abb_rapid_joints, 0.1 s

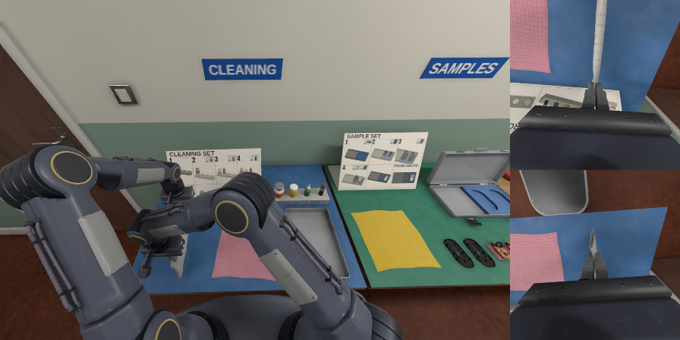R joints -55 73 13 71 -26 57 78, 301 274 132, 0 1 -100, -2 100 1, 3. L joints 12 40 4 95 -32 47 15, 494 280 131, 0 0 -100, -2 100 0, 2. Torso joints 589. Base. Camera 54 1 805, 70 -2 -71, -2 -100 0
T_ROB_R: MoveAbsJ [-54.8,73.0,12.6,71.1,-26.3,57.0,77.5], vmax, fine, tool0;
T_ROB_R: g_MoveTo 2.7;
T_ROB_L: MoveAbsJ [11.6,39.7,4.0,95.0,-31.6,46.7,14.9], vmax, fine, tool0;
T_ROB_L: g_MoveTo 2.3;
Set_torso [589.5];
Set_base [0.0,0.0,0.0];

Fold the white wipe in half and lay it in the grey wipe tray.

T_ROB_R: MoveAbsJ [-53.0,67.4,12.3,77.7,-26.2,56.5,76.6], vmax, fine, tool0;
T_ROB_R: g_MoveTo 5.7;
T_ROB_L: MoveAbsJ [7.4,38.6,4.4,95.2,-30.7,49.2,18.7], vmax, fine, tool0;
T_ROB_L: g_MoveTo 0.0;
